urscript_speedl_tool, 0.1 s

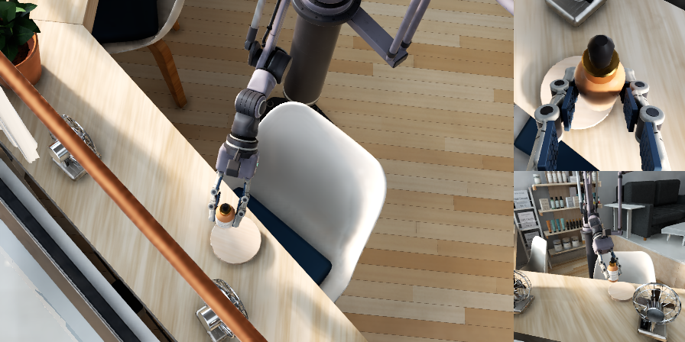R 13 1294 428, -18 64 -75, -97 1 24, 37. Camera 1389, 5 93 38, 100 -6 0

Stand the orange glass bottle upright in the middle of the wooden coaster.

speedl(in_tool([-0.012, -0.086, 0.108, 0.00, 0.00, 0.00]), a=5)
rq_move(177)
